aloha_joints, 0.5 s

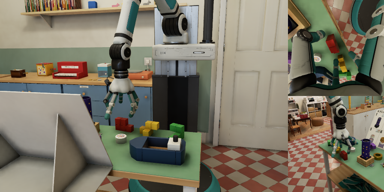R joints 24 42 115 0 23 -117, 482 -187 78, 0 0 -100, -6 100 0, 86, tips 0 -57 147, 113 -37 129, 28 39 147, -28 39 147, -113 -37 129. Torso joints 745. Camera 1391 91 379, -95 -19 -24, -19 98 -2
[0.419, 0.738, 2.000, -0.002, 0.406, -2.045, 0.54, 0.000, -0.057, 0.147, 0.113, -0.037, 0.129, 0.028, 0.039, 0.147, -0.028, 0.039, 0.147, -0.113, -0.037, 0.129, 0.745]

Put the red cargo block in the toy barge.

[0.420, 0.751, 1.995, 0.006, 0.394, -2.053, 0.45, 0.000, -0.045, 0.146, 0.112, -0.037, 0.130, 0.024, 0.033, 0.146, -0.024, 0.033, 0.146, -0.112, -0.037, 0.130, 0.745]
